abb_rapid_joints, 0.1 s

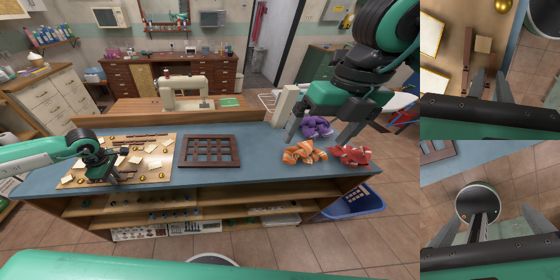R joints 120 54 -83 126 -56 104 -103, 385 -217 315, 0 0 -100, 0 -100 0, 110. L joints 112 83 -124 127 -96 78 -38, 414 408 26, 0 0 -100, -99 -15 0, 21. Torso joints 596. Base. Camera 136 6 532, 72 5 -69, 6 -100 0
T_ROB_R: MoveAbsJ [119.9,54.0,-82.7,125.8,-56.5,104.0,-102.7], vmax, fine, tool0;
T_ROB_R: g_MoveTo 110.0;
T_ROB_L: MoveAbsJ [112.3,82.8,-124.5,127.1,-95.6,78.3,-37.5], vmax, fine, tool0;
T_ROB_L: g_MoveTo 20.8;
Set_torso [596.0];
Set_base [0.0,0.0,0.0];

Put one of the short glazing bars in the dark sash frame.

T_ROB_L: MoveAbsJ [112.3,82.8,-124.5,127.0,-95.5,78.4,-37.7], vmax, fine, tool0;
T_ROB_L: g_MoveTo 0.0;
Set_base [0.0,0.1,0.0];
